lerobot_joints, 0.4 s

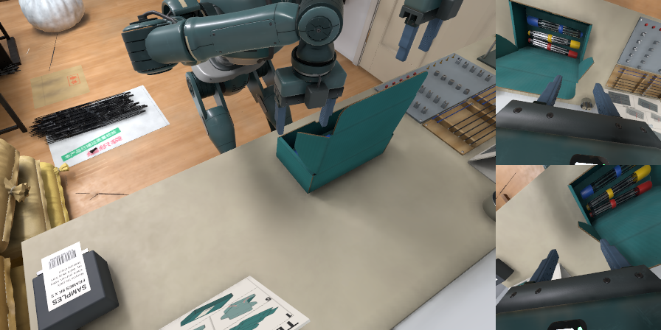R joints 117 28 -93 75 -69 105 -115, 507 -154 253, 0 1 -100, 29 96 1, 79. L joints 127 24 -98 71 -63 105 -131, 495 136 315, 7 0 -100, -1 100 0, 60. Torso joints 192. Base. Camera 819 -449 666, -53 29 -80, 50 87 -1
{"right_j1.pos": 117.0, "right_j2.pos": 28.3, "right_j3.pos": -93.2, "right_j4.pos": 74.6, "right_j5.pos": -68.9, "right_j6.pos": 105.0, "right_j7.pos": -114.6, "right_grip.pos": 72, "left_j1.pos": 127.2, "left_j2.pos": 24.3, "left_j3.pos": -98.0, "left_j4.pos": 71.1, "left_j5.pos": -62.9, "left_j6.pos": 105.3, "left_j7.pos": -130.9, "left_grip.pos": 54, "t1.pos": 192.5, "forward.pos": 0.0, "left.pos": 0.0, "turn_left.pos": 0.0}

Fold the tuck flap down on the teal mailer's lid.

{"right_j1.pos": 117.2, "right_j2.pos": 27.2, "right_j3.pos": -94.6, "right_j4.pos": 69.2, "right_j5.pos": -69.5, "right_j6.pos": 105.3, "right_j7.pos": -105.9, "right_grip.pos": 77, "left_j1.pos": 124.9, "left_j2.pos": 9.0, "left_j3.pos": -98.1, "left_j4.pos": 51.5, "left_j5.pos": -65.9, "left_j6.pos": 104.4, "left_j7.pos": -136.1, "left_grip.pos": 54, "t1.pos": 192.7, "forward.pos": 0.0, "left.pos": 0.0, "turn_left.pos": 0.0}
